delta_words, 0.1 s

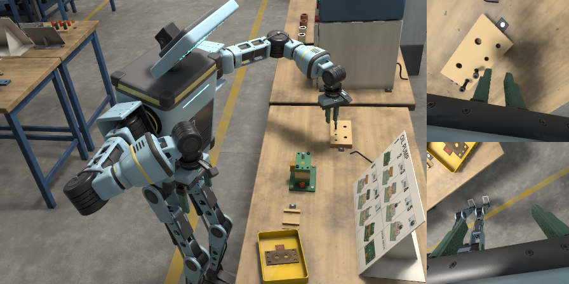R -148 875 944, 0 100 0, -52 0 -85, 110. L 380 1082 1566, 0 100 0, -96 0 -30, 23. Base. Camera 1196, -7 59 81, 99 11 0

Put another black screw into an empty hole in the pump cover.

R right 0 L right 21 down 9 away 31 ccw 20
